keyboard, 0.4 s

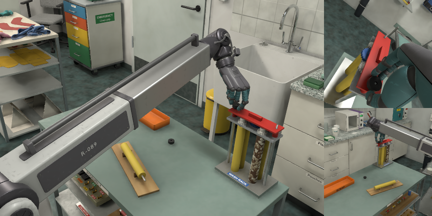R 272 543 1004, 0 100 0, 55 0 -83, 29, tips 15 25 122, 23 68 123, 6 70 123, -9 31 78, -18 32 71. Base. Camera 818, 1 49 87, 100 -2 0

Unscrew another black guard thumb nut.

> q23 x22 thumb 0 2 0 index 0 -4 -1 middle 0 -3 -1
